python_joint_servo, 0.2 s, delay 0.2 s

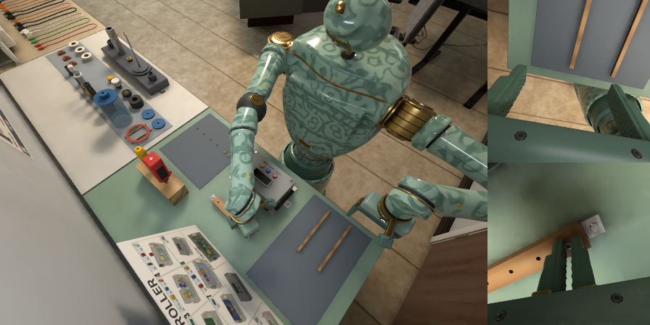R joints 103 -18 -110 28 -101 99 -150, 605 63 888, 0 0 -100, 26 97 0, 8. L joints 135 78 -112 131 140 -116 91, 374 334 986, 0 1 -100, 0 -100 -1, 90. Torso joints 249. Base. Camera 739 198 1616, -36 -35 -86, -70 72 0
right.servo_j([1.805, -0.317, -1.914, 0.488, -1.770, 1.719, -2.626])
right.gripper.move(0.008)
left.servo_j([2.354, 1.360, -1.947, 2.283, 2.451, -2.017, 1.580])
left.gripper.move(0.090)
torso.move(0.249)
base.move(0.000, 0.000, 0.000)

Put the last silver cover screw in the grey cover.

right.servo_j([1.846, -0.308, -1.909, 0.510, -1.763, 1.751, -2.632])
right.gripper.move(0.000)
left.servo_j([2.356, 1.361, -1.947, 2.284, 2.453, -2.018, 1.581])
